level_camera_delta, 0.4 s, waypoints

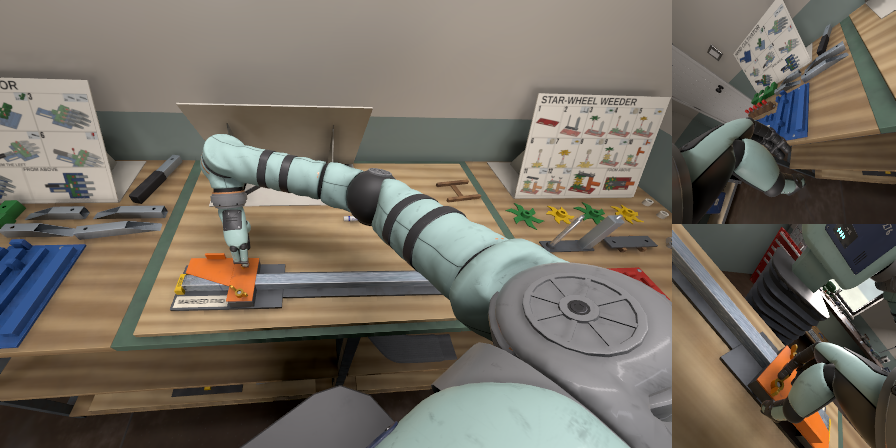R -165 482 326, 0 100 0, 14 0 -99, 21, tips 13 14 104, 14 59 105, 6 36 63. L -478 404 53, 0 100 0, 69 0 -73, 32, tips 13 -17 105, 18 -61 106, 3 -62 106. Base. Head -33 44. Camera 550, 4 75 66, 100 -6 0

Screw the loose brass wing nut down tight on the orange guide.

R495484495500494500499t500505500i499506501m500500500 L500500501500500500499t500500500i500501500m500501500 B500500500 E500500
